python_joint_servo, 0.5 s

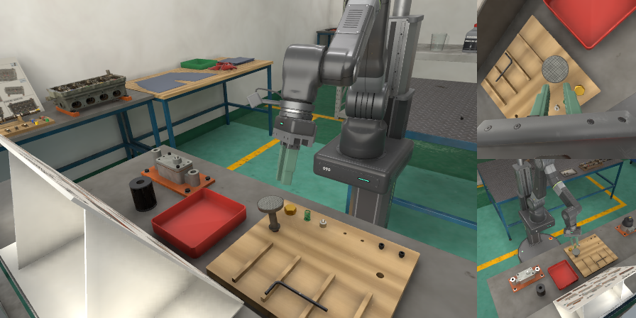R joints -11 27 90 -4 41 54, 598 31 133, 37 3 -93, -60 -76 -27, 22. Torso joints 441. Base. Camera 1056 329 465, -65 -60 -46, -65 76 -7
arm.servo_j([-0.197, 0.472, 1.576, -0.066, 0.712, 0.945])
arm.gripper.move(0.022)
torso.move(0.441)
base.move(0.000, 0.000, 0.000)

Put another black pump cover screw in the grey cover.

arm.servo_j([-0.392, 0.537, 1.463, -0.022, 0.921, 0.495])
